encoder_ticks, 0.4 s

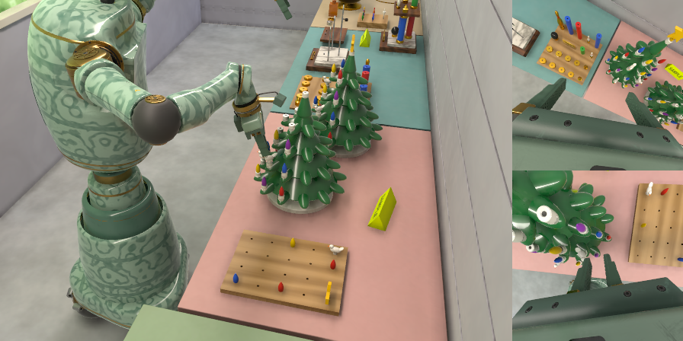R joints 107 61 -102 123 100 -89 92, 483 -261 212, 32 0 -95, -1 -100 -1, 23. L joints 133 50 -108 95 118 -87 67, 599 278 404, 50 -4 -87, -6 -100 1, 110. Torso joints 288. Base. Camera 399 -1304 901, 5 81 -59, 100 -6 -1
3263,2737,887,3444,3182,1032,3095,23,3561,2615,819,3133,3390,1060,2812,110,288,0,0,2048

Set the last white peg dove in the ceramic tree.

3182,2787,893,3299,3121,1129,2947,26,3561,2615,818,3132,3390,1060,2811,110,288,0,0,2048
